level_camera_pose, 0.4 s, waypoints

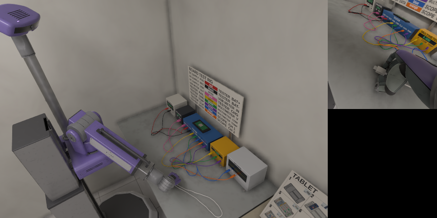R -95 1100 771, -24 96 16, 57 0 82, 10, tips 17 27 104, 17 68 105, 6 37 87, -9 31 78, -18 32 70. Base. Camera 1098, -7 57 82, 99 12 0
R476775443476596516557500582010t500500500i500500500m500500500r500500500l500500500 B500500500

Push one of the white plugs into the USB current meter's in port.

R476775443476596516556500583005t500504500i500496500
